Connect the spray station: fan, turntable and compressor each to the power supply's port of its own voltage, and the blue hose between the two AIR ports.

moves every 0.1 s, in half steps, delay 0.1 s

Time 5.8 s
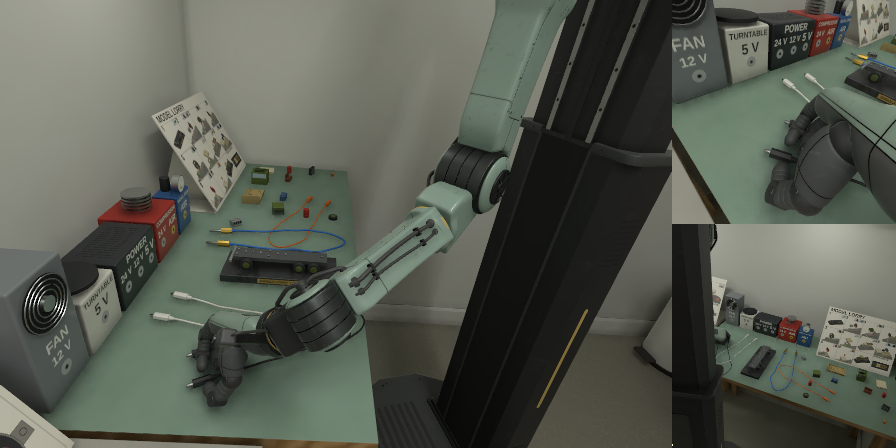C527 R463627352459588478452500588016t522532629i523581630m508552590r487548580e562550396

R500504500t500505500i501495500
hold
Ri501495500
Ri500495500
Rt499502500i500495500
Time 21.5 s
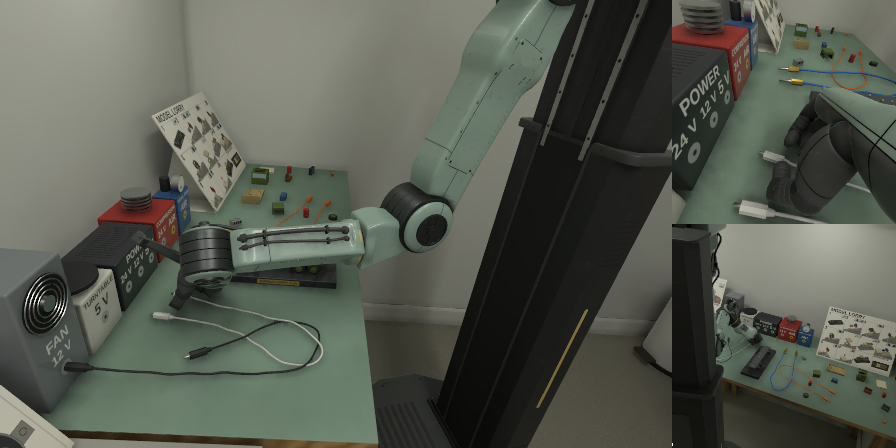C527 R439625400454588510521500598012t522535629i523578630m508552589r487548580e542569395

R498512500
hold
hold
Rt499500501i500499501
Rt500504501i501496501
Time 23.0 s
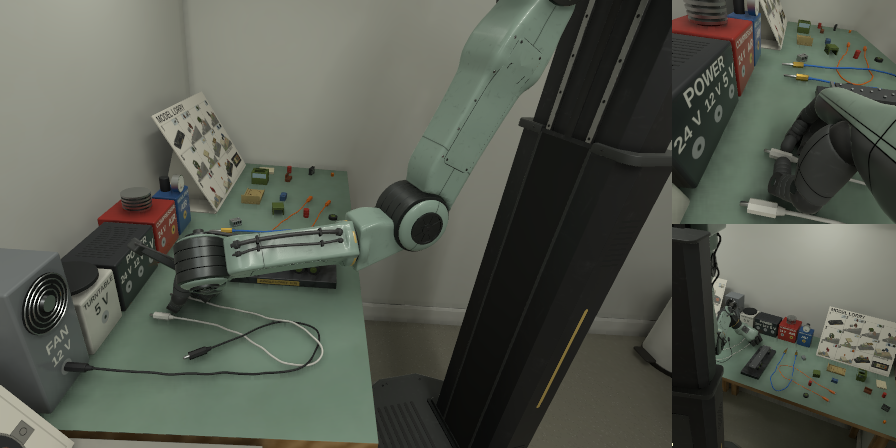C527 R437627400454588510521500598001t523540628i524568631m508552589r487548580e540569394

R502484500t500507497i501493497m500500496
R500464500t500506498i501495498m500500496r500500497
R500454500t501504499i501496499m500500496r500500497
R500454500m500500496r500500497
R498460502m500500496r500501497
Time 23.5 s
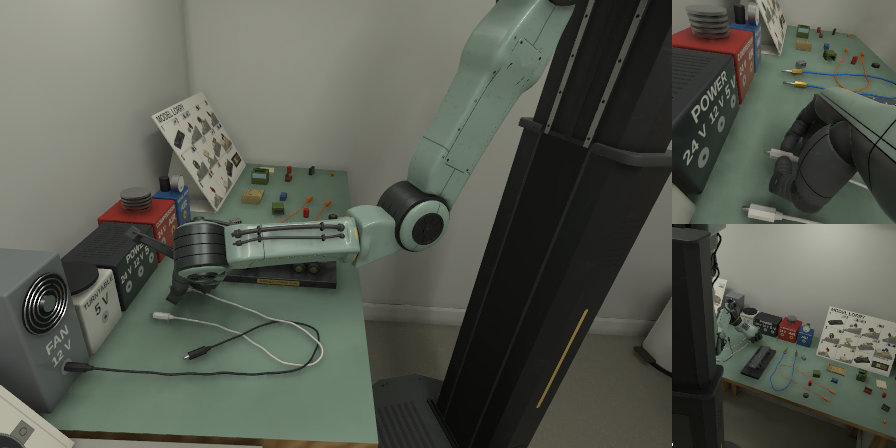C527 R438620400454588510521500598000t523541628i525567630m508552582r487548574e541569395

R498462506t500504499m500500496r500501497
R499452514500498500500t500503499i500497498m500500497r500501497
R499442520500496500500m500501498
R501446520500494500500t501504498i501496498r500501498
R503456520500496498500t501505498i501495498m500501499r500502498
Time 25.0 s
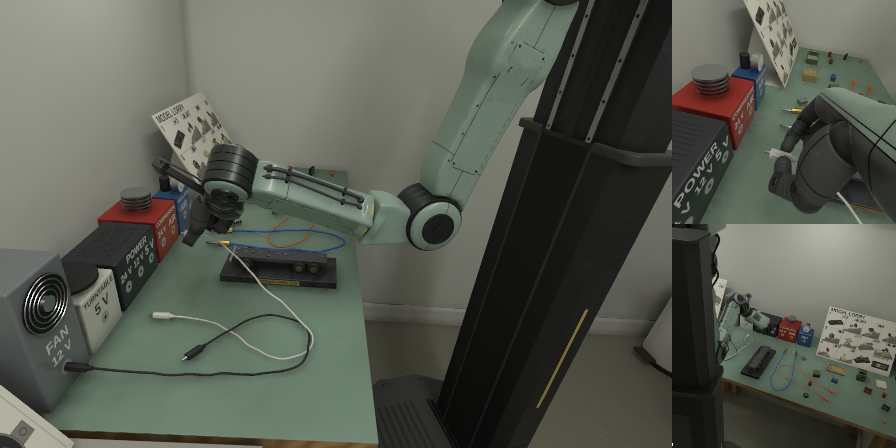C527 R440602417454589503508500600001t523541628i525567631m508554576r487552568e550572402

R495550518500496502500t501504498
R487546513t501505498i501495498r500500499
R484536507500498500500t501506497
R486526501i501494497
R482524499t500507497i501493496
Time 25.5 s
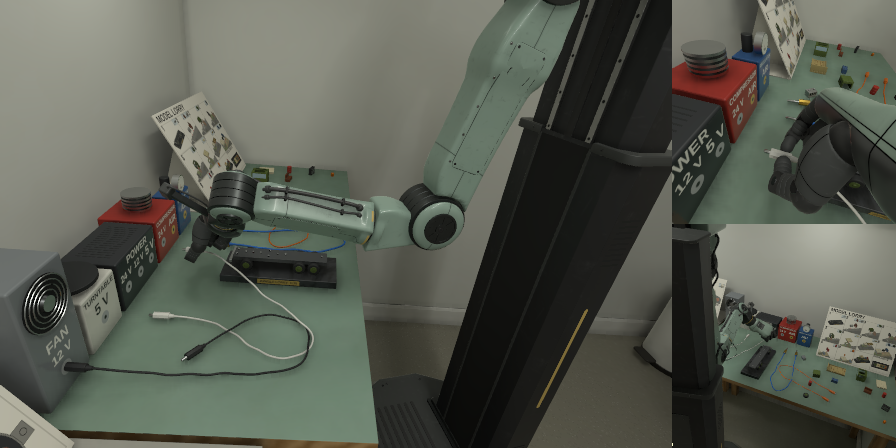C527 R437614420453588502505500600000t523541628i525567631m508554576r487552568e550572403

R474526499t500504498i501495497
R472520501i501497498
R474508499i501496498
R486500499t501505498i501495498
R496500500
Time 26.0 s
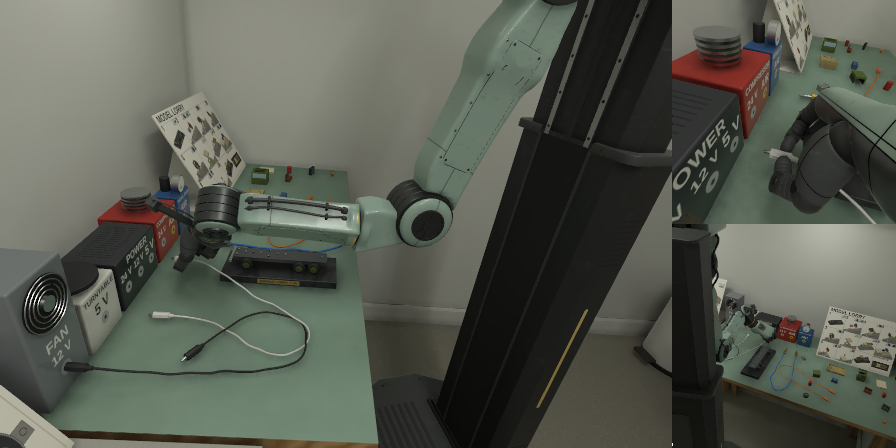C527 R430619420453588503505500600000t523541628i525567630m508554576r487552568e544571402

Rt501503499i500497498
hold
R498498500
R492498498r500500501
R484498499
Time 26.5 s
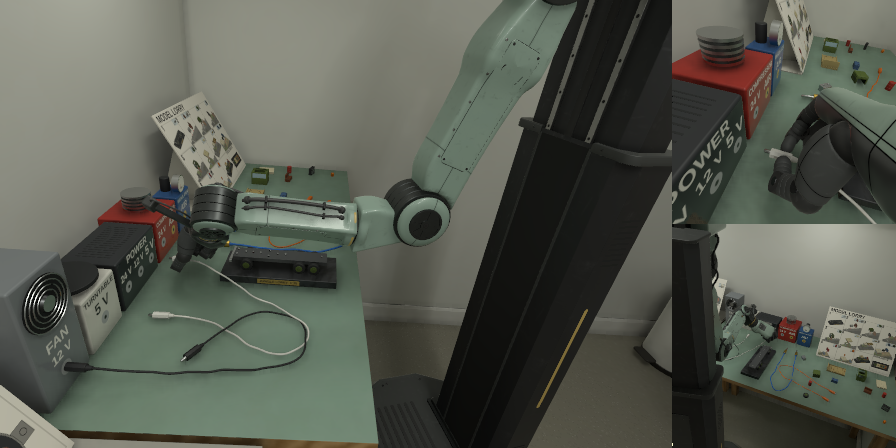C527 R430619420453588502505500600000t523541628i525567630m508554576r487552568e544571402

R480500499500500498500
R480500499
R480498497
R480498499500498498500
R482498499
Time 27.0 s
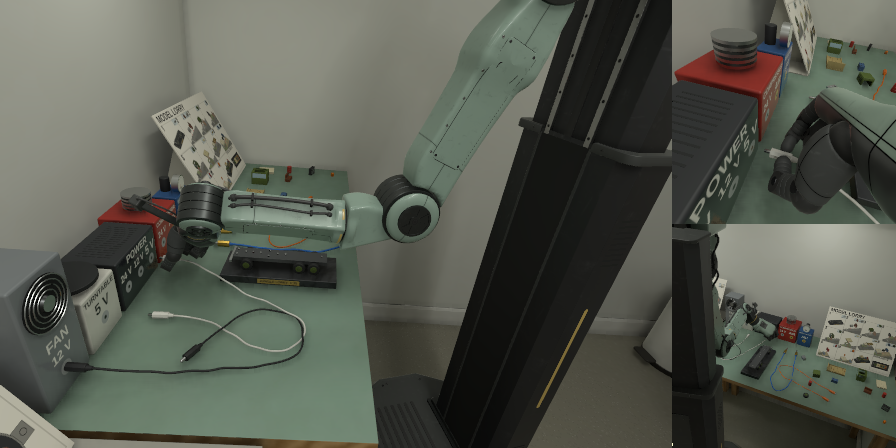C527 R425619419454589502505500600000t523541628i525567630m508554576r487552568e539569402

R484498499
R486500501
R488500501
R492500500
R492500500t501504499i501496499
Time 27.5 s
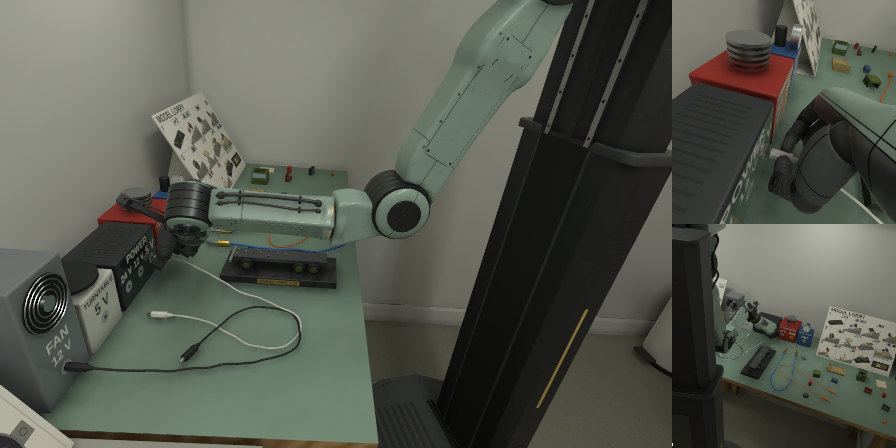C527 R421618419455589502504500600000t523541628i525567630m508554576r487552568e534567401

Rt501505498i501495498r500500499
Rt501506498i501494498
Rt501507498i501493497
Rt501508497i501492496
R496500498t502511495i502490494
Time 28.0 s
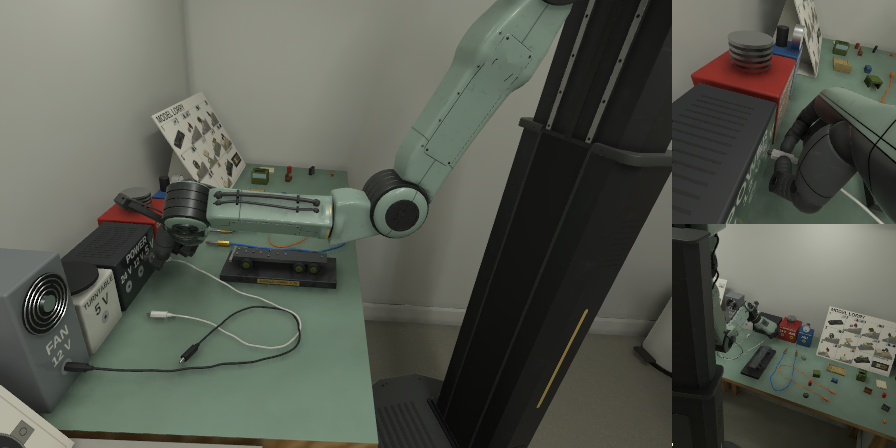C527 R420618419455589502504500600000t523541628i525567631m508554576r487552568e534567401

R492500498t503517491i504484490m500500501r500500501
R488498499t503520489i504481488
R486496499t503521489i504480487m500500499
R484496499m500500499r500500499
R482498499
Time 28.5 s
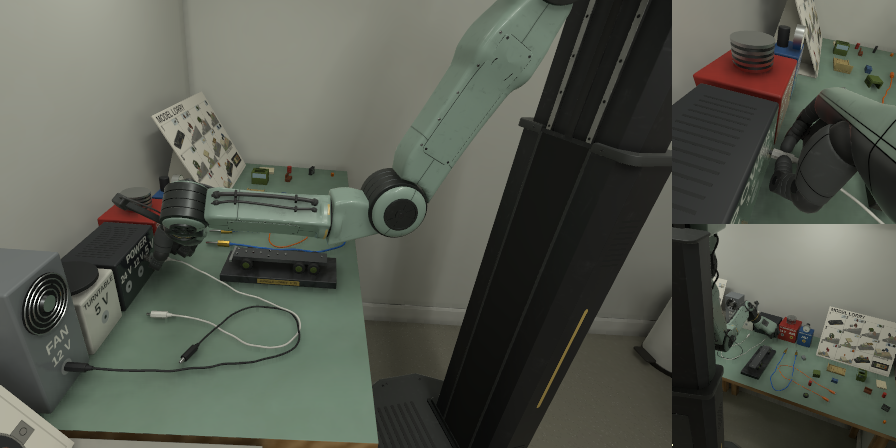C527 R420618419455589502504500600000t522542628i525567631m508554577r487552568e532566401

R480498497i504479486
R482498497
R480498497
hold
hold
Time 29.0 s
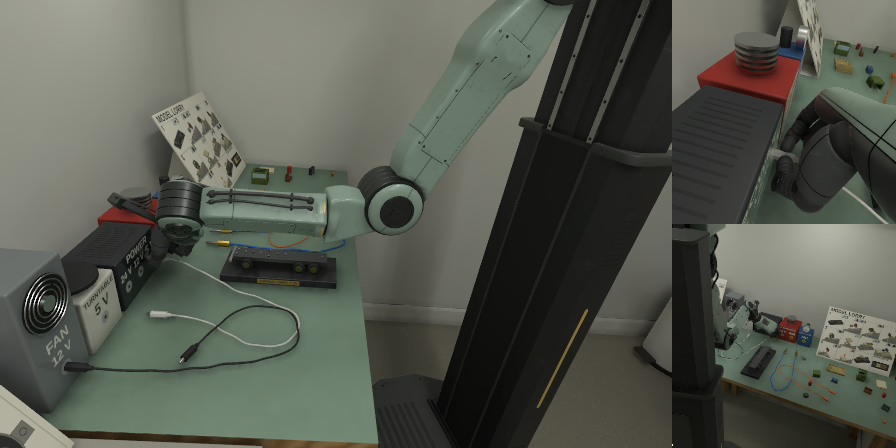C527 R418618419455589502505500600000t520543628i524568632m508554576r487551567e530565401

hold
R488498499
R494498498
R500498498
R504498498
hold
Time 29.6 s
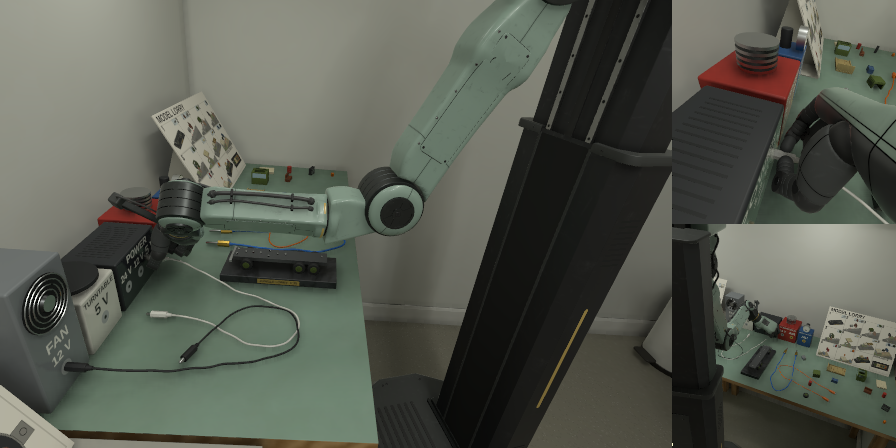C527 R418618419455589502504500600000t521543628i525567632m508554576r487551567e532566401

hold
R500498498t502515492i503483490
R498498498t501505498i501494497
Rt500499500i499500500
Ri499501500
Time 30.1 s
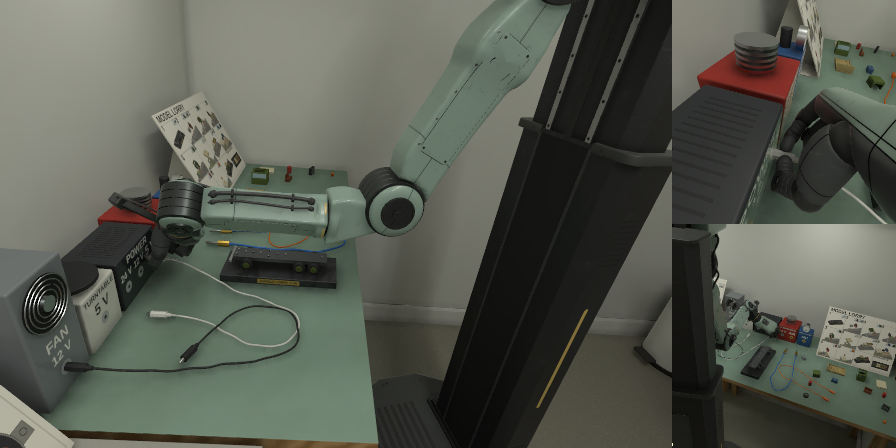C527 R418618419455589502504500600000t521543628i525568632m508554576r487551567e532566401

Rt500499500i500501500
R502498500t500498500i500501500
R512484499t500496500i500503499
R524470501t500493500i499508498m500499504r500499503
R528462501t501492501i499509498m500499507r500499506
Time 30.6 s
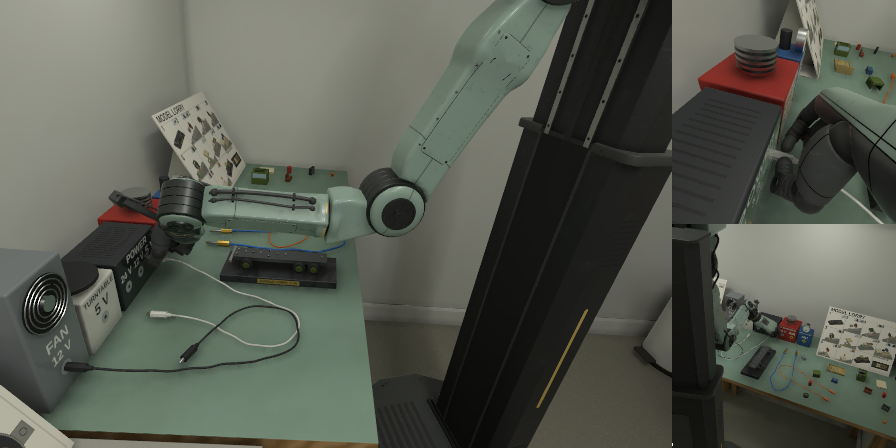C527 R419617419455589502504500600003t521540628i524570632m508554576r487551567e533566401

R528466499t501496500i499506499m500500507r500499506
R524476495500496502500i500502500m500500507r500499507
R524488491498488502500m500500506r500499506
R523498483494478504500i500499500m500499505r500499505
R525506473492468510500
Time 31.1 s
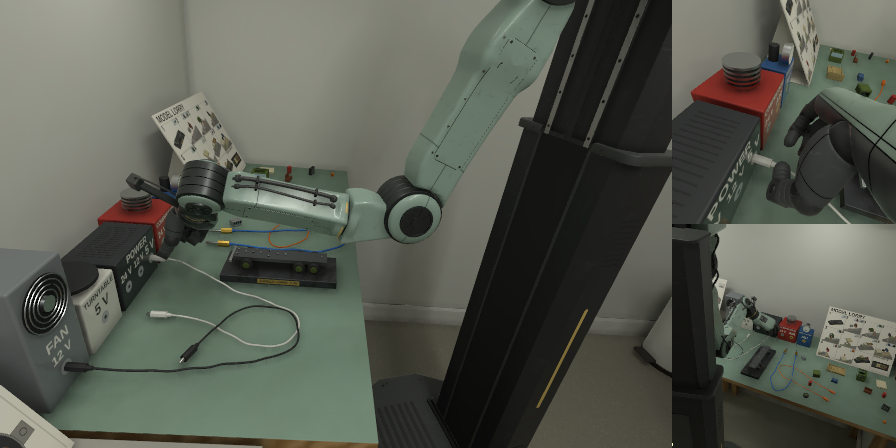C527 R426609418454589499500501600013t522534629i523579630m508553587r487549577e541570402

R525508467491462514500
R523506465491462514500
R519502471493470514500
R515500475495478512500
R517498473497478512500
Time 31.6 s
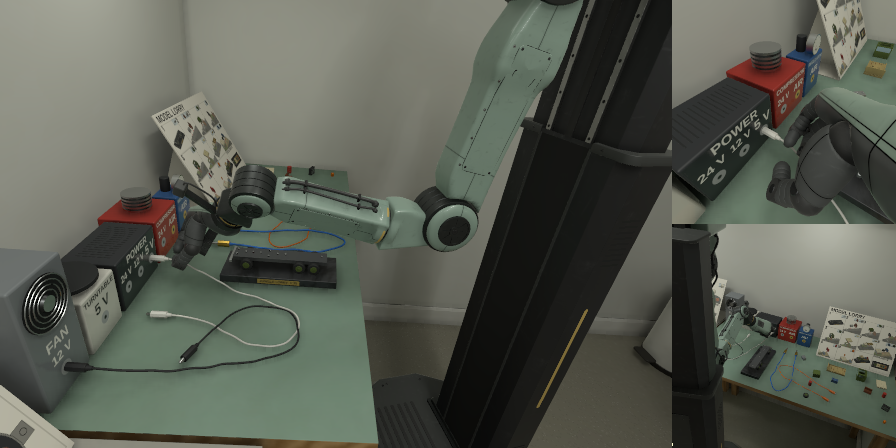C527 R433610408448582476467506594012t522534628i523578630m508552589r487549580e562574406

R525494467497472512500
R540488454499460514500
R552484444501452514500
R552492444506452506500
R542500450510458498500
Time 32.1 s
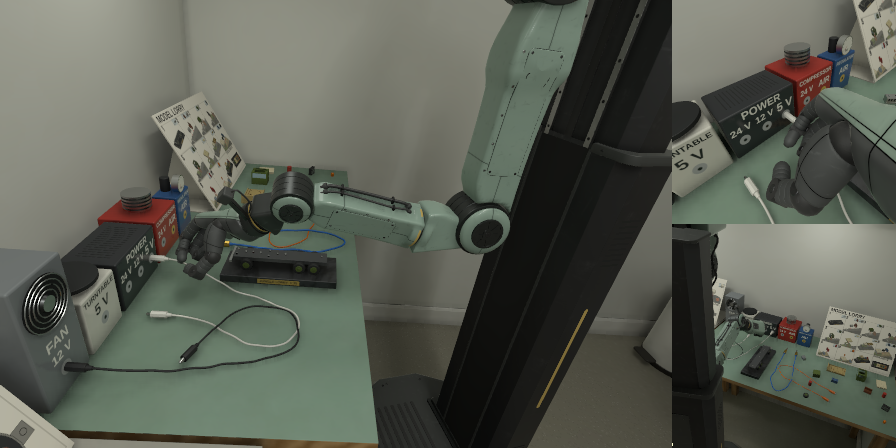C527 R443607395451576458436501577012t522534628i523578630m508552589r487549580e579575408

R526506463510468494500
R519510473508476494500
R517510477508478494500
R517510477508478492500
R523512469510470492500
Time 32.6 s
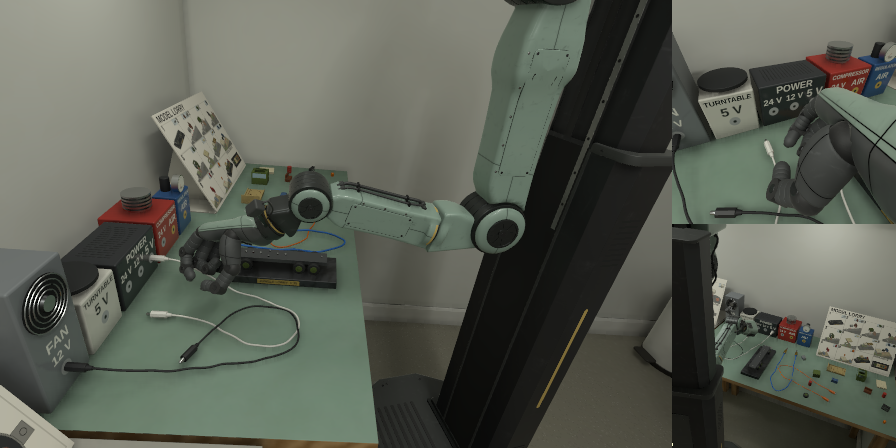C527 R450609386465582455419498559012t522534628i523578630m508552589r487549580e581575409

R526518459512464492500
R522526461512468492500
R513528467508478494500
R505528476502488498500
R499526484
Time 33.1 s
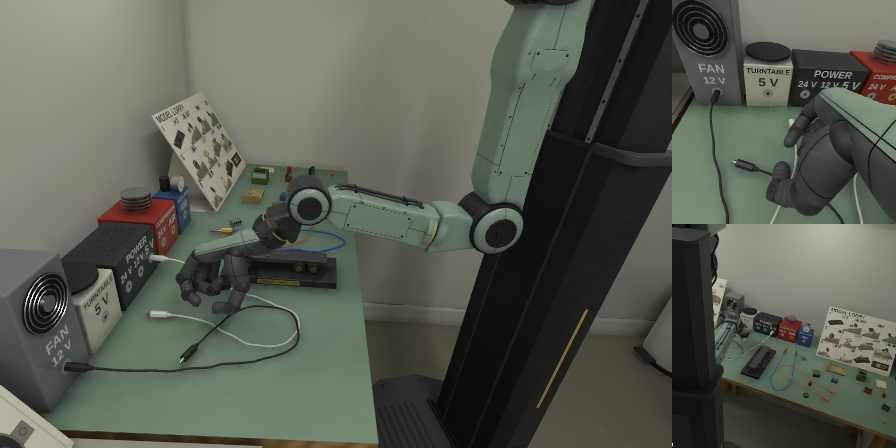C527 R456615377483588456406500535012t522534628i523578630m508552589r487549580e580575409

R498514494500500500500
R500504498
hold
R500500500
R498500498
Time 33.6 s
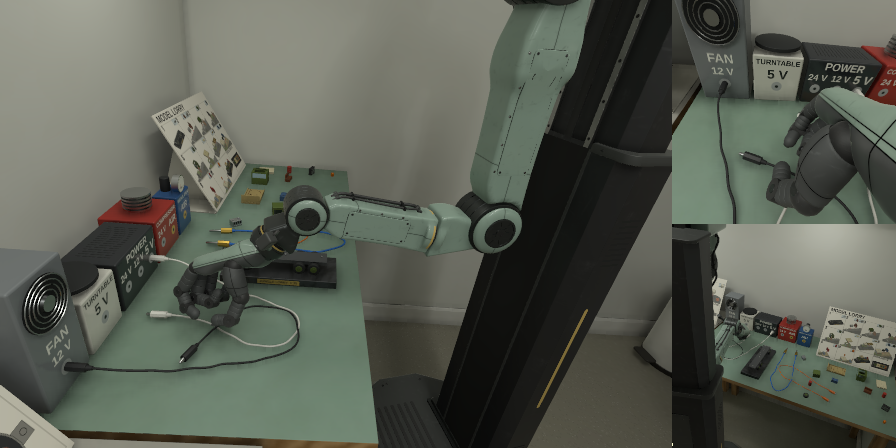C527 R456618375484588456406500534012t522534628i523578630m508552589r487549580e580575409

R495508488
R493516474
R489520466
R486524463500502500500
R491526470
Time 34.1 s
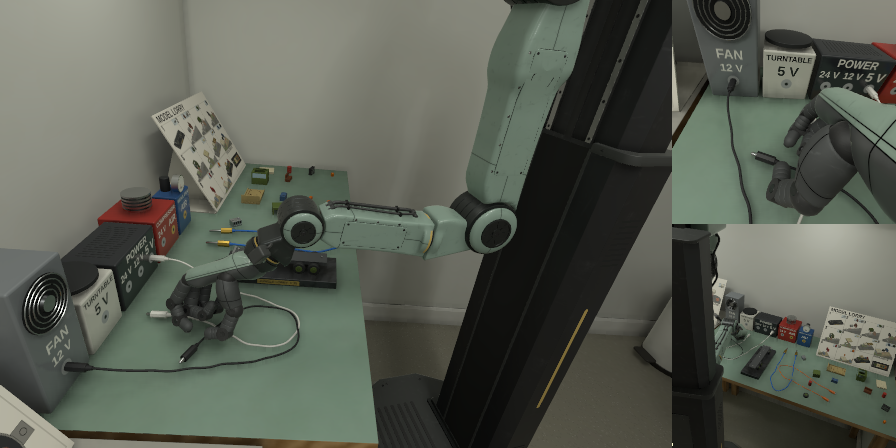C527 R454622369484589456406500534012t522534628i523578630m508552589r487549580e577575409

R493524478
R495520488
R498516494
hold
hold
